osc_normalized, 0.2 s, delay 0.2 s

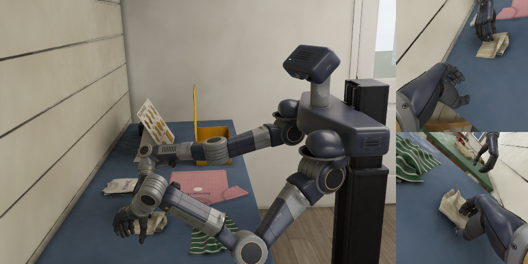R 634 -95 25, 0 18 -98, 4 98 18, 39, tips 15 20 124, 21 74 125, 4 74 125, -13 74 122, -28 77 110. L 631 190 102, 6 -7 -100, -70 71 -9, 40, tips 14 -20 124, 21 -74 125, 4 -75 125, -13 -75 122, -28 -77 109. Base. Camera 403 1216 728, 2 -96 -29, -100 -1 -4

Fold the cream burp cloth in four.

[0.000, -0.056, -0.001, 0.000, 0.000, 0.000, 0.17, 0.000, 0.000, 0.000, 0.000, 0.000, 0.000, 0.000, 0.000, 0.000, 0.000, 0.000, 0.000, 0.000, 0.000, 0.000, 0.000, 0.000, 0.000, 0.000, 0.000, 0.000, 0.16, 0.000, 0.000, 0.000, 0.000, 0.000, 0.000, 0.000, 0.000, 0.000, 0.000, 0.000, 0.000, 0.000, 0.000, 0.000, 0.000, 0.000, 0.000]
